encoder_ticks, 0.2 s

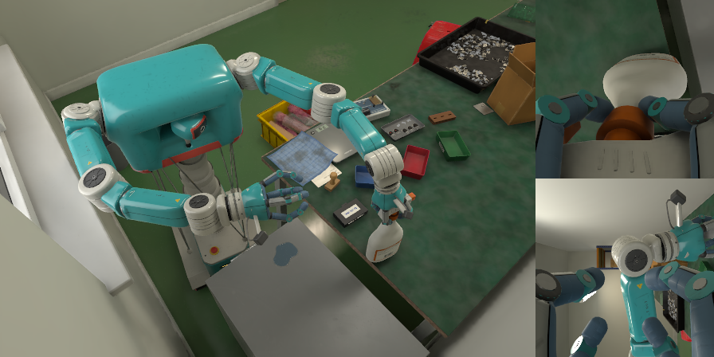R joints 98 18 -63 47 -19 31 -27, 624 165 1151, 21 98 1, -70 16 -70, 44, tips 0 -29 123, 28 0 123, 0 29 123, -28 0 123. L joints 88 47 -61 40 -111 91 -42, 669 430 938, 19 23 -95, 63 -77 -6, 22, tips 0 22 121, 20 0 120, 0 -12 121, -18 0 122. Torso joints 344. Camera 1002 -49 1756, -58 22 -79, 41 91 -5
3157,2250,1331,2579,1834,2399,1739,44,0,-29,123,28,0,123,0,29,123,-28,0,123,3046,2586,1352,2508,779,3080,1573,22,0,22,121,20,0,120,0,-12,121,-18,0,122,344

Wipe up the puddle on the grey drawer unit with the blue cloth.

3155,2255,1330,2593,1833,2391,1742,44,0,-29,123,29,0,123,0,29,123,-29,0,123,3049,2591,1353,2517,779,3084,1578,7,0,-2,107,-4,0,104,0,19,94,16,0,96,344
